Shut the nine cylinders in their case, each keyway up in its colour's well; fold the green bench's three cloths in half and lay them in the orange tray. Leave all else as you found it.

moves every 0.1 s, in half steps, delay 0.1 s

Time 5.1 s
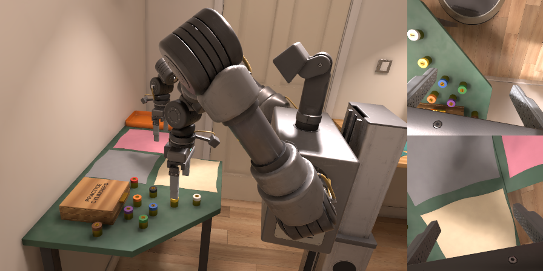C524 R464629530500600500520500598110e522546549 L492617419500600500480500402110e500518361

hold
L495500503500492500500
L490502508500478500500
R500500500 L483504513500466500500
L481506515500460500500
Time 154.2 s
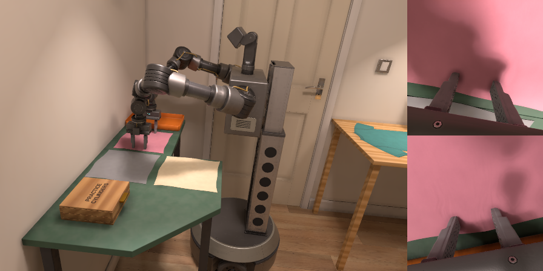C524 R437663616500600499400500510048e474566660 L433663565500600500600500490048e461565518

hold
R500504500500500500494 L500504500500500500494
hold
R500504502500500500493 L498504500500500500493
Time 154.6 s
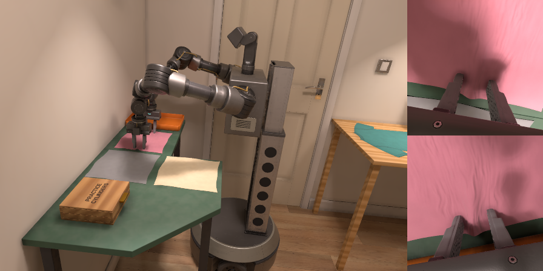C524 R438663616500600500400500510036e474566660 L433663565500600500600500490036e460565518

hold
R498504502500500500494 L500504500500500500494
hold
R498504500500500500493 L500504500500500498493
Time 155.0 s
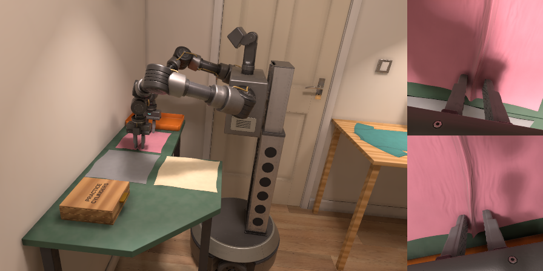C524 R438663616500600499400500509024e474565660 L433663565500600499600500490024e460566518

hold
hold
hold
R500504500500500500494 L498504500500500500494
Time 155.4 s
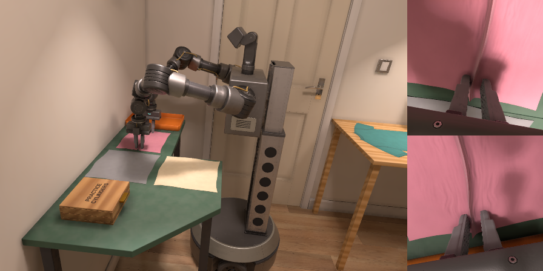C524 R438663616500600500400500509018e474566660 L433663565500600500600500490018e460566518

hold
hold
hold
R498504502500500500496 L500504500500500500496
hold
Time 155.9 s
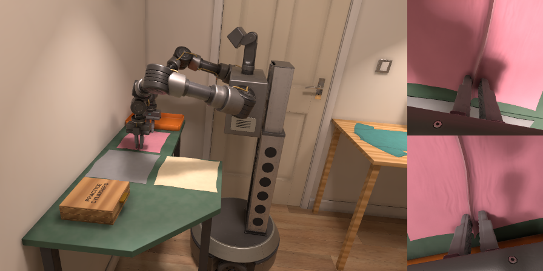C524 R438663616500600500400500509012e474565660 L432663565500600500600500490012e460566519

hold
hold
R498504502500502500495 L500502500500500500495
hold
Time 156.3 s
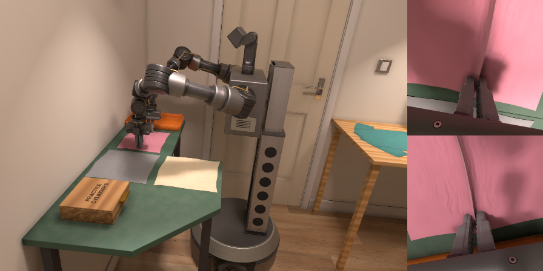C524 R438663616500600500400500509003e474565660 L432663565500600500600500490003e460566519

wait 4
R498500502 L500500500
R498496502 L500496500
R498490502 L500490500
R498484500 L500484500
